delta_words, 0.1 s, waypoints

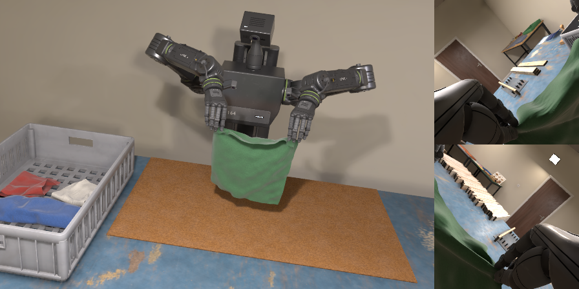R 58 499 1220, 6 95 -32, 19 -32 -93, 0, tips 12 33 105, 19 42 106, 2 40 106, -11 38 102, -23 39 92. L 273 499 1194, -13 95 -29, 40 32 86, 0, tips 11 -33 104, 17 -43 106, 3 -43 106, -11 -38 103, -23 -40 92. Base. Camera 807, 4 41 91, 99 -10 0

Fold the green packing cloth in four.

R left 6 up 12 near 5 tipaway 1t503522490i497485493m502494496r500501500l500501500 L right 5 up 13 near 6 tipaway 1 tipright 1t505478490i499514494m501508496r500499500l500500500 B500500500
